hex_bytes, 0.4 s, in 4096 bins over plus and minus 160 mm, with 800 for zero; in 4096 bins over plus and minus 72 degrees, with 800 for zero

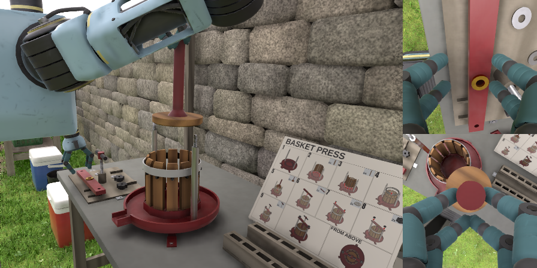R -64 -55 765, 16 93 32, 90 -1 -43, 20, tips 18 -17 130, 19 19 131, -19 4 130, -19 -5 130. L -485 420 1175, 16 99 5, 81 -16 57, 47, tips 18 32 131, 19 -32 131, -19 -31 131, -19 32 131. Base. Camera 493, 1 22 98, 100 -3 0

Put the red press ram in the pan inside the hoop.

9FB565B26800800800F3F8008008008008008008008008008008008008067FF802800800800938800800800800800800800800800800800800800800800
